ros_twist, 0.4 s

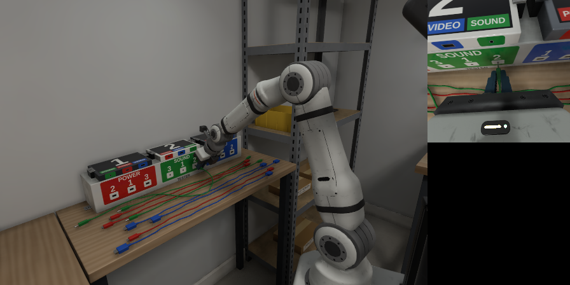R 611 -236 53, 59 -24 -77, -37 -93 0, 9. Camera 94 611 481, 44 -84 -31, -89 -45 -5

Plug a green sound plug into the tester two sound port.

twist: {linear: {x: 0.016, y: -0.006, z: 0.000}, angular: {x: 0.00, y: 0.00, z: 0.00}}
gripper: {position: 0.000}
